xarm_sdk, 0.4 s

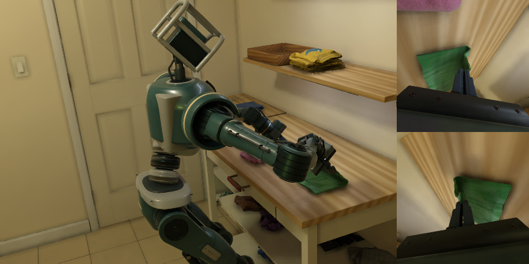R 471 -230 862, 61 36 -71, -75 -3 -66, 4. L 460 -3 864, 63 -35 -69, 74 1 67, 3. Base. Camera -376 -1358 1524, 30 89 -33, 93 -35 -9
right.set_servo_cartesian([471.0, -229.5, 861.8, -136.7, 14.5, -74.8])
right.set_gripper_position(31)
left.set_servo_cartesian([460.1, -2.9, 864.5, 136.0, 15.7, 76.3])
left.set_gripper_position(21)
base.move(0.0, 0.0, 0.0)

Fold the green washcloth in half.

right.set_servo_cartesian([451.5, -230.1, 838.0, -135.1, 13.8, -74.4])
right.set_gripper_position(0)
left.set_servo_cartesian([440.2, -4.4, 840.4, 133.9, 15.1, 75.9])
left.set_gripper_position(0)
base.move(-0.1, 0.1, 0.0)
